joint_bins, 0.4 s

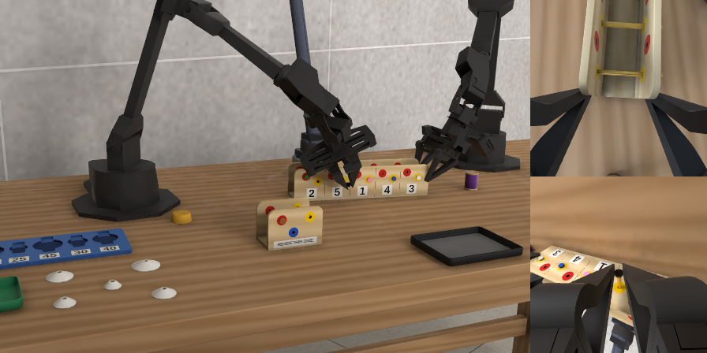R joints 53 20 106 43 50 -144, 239 -53 48, -30 47 -83, -23 -88 -42, 9. L joints 50 2 132 43 35 93, 222 156 41, -10 -48 -87, -97 23 -1, 60. Camera 1323 -754 404, -87 41 -26, 43 91 1

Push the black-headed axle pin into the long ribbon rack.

129 128 128 128 128 129 0 128 128 128 128 128 128 192
